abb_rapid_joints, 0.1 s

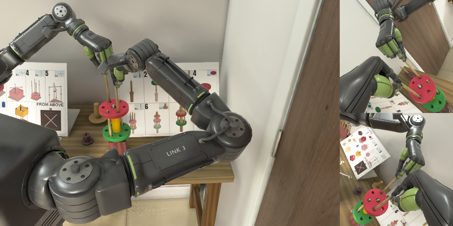R joints 92 46 -70 114 87 -56 15, 462 -46 342, 16 24 -96, 53 80 29, 0, tips 15 41 124, 17 52 126, 6 44 68, -10 41 60, -21 40 55. L joints 82 23 -51 70 113 -87 -49, 514 33 343, -4 -29 -96, 14 95 -29, 0, tips 15 -40 124, 17 -52 126, 6 -43 68, -10 -41 61, -21 -40 55. Torso joints 371. Base. Camera -232 -503 836, 74 30 -60, 38 -93 1
T_ROB_R: MoveAbsJ [91.6,46.3,-70.0,114.2,87.0,-56.5,15.1], vmax, fine, tool0;
T_ROB_R: g_MoveTo 0.0;
T_ROB_R: Set_thumb [14.9,40.8,123.8];
T_ROB_R: Set_index [16.9,52.3,125.6];
T_ROB_R: Set_middle [6.4,43.6,68.3];
T_ROB_R: Set_ring [-10.3,41.1,60.1];
T_ROB_R: Set_little [-21.4,40.4,54.6];
T_ROB_L: MoveAbsJ [81.8,23.5,-51.0,70.4,112.9,-86.6,-48.6], vmax, fine, tool0;
T_ROB_L: g_MoveTo 0.0;
T_ROB_L: Set_thumb [14.9,-40.4,124.2];
T_ROB_L: Set_index [17.3,-51.8,125.7];
T_ROB_L: Set_middle [6.3,-43.4,67.8];
T_ROB_L: Set_ring [-9.5,-40.9,60.8];
T_ROB_L: Set_little [-21.2,-40.4,54.6];
Set_torso [371.0];
Set_base [0.0,0.0,0.0];

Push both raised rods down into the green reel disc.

T_ROB_R: MoveAbsJ [90.6,46.4,-71.4,114.7,85.4,-55.0,15.5], vmax, fine, tool0;
T_ROB_R: Set_thumb [15.7,44.8,123.1];
T_ROB_R: Set_index [17.8,48.4,124.4];
T_ROB_R: Set_middle [6.5,44.4,68.1];
T_ROB_R: Set_ring [-10.5,41.2,60.0];
T_ROB_R: Set_little [-20.5,40.2,53.9];
T_ROB_L: MoveAbsJ [80.1,23.8,-51.3,71.6,112.2,-85.6,-49.0], vmax, fine, tool0;
T_ROB_L: Set_thumb [15.1,-43.7,123.2];
T_ROB_L: Set_index [17.8,-47.9,124.5];
T_ROB_L: Set_middle [6.3,-43.4,68.1];
T_ROB_L: Set_ring [-9.7,-40.5,61.3];
T_ROB_L: Set_little [-20.9,-39.9,54.5];
Set_base [-0.1,-0.1,0.0];
